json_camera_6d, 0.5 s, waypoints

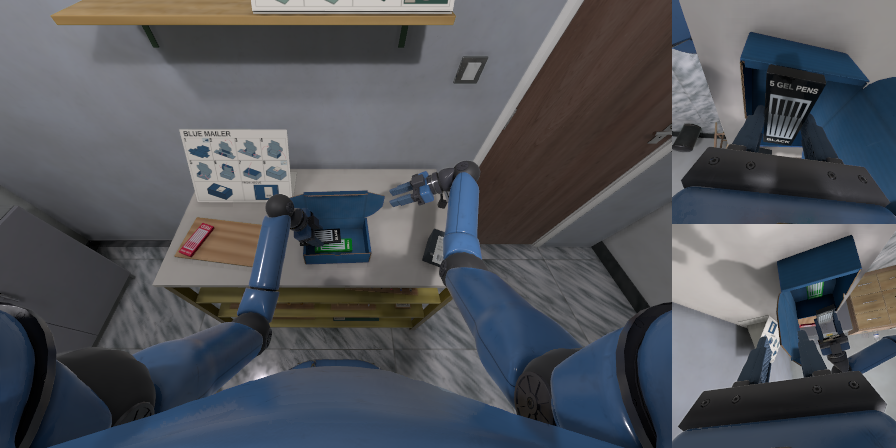R 200 -91 830, -80 25 54, -12 82 -56, 39. L -61 42 845, 41 39 83, -9 -89 46, 51. Base. Head 0 55. Camera 1628, 0 -57 -82
{"right": {"position": [0.200, -0.091, 0.830], "rotation": [0.581, 0.516, 0.629, -0.121, 0.819, -0.560], "gripper": 0.039}, "left": {"position": [-0.061, 0.042, 0.845], "rotation": [-0.907, 0.260, 0.331, -0.087, -0.885, 0.457], "gripper": 0.051}, "base": [0.000, 0.000, 0.000], "head": [0.000, 0.960]}

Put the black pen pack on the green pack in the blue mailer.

{"right": {"position": [0.199, -0.090, 0.830], "rotation": [0.581, 0.516, 0.629, -0.121, 0.819, -0.560], "gripper": 0.039}, "left": {"position": [-0.016, 0.055, 0.891], "rotation": [-0.906, 0.244, 0.345, -0.036, -0.858, 0.512], "gripper": 0.050}, "base": [0.000, 0.000, 0.000], "head": [0.001, 0.960]}
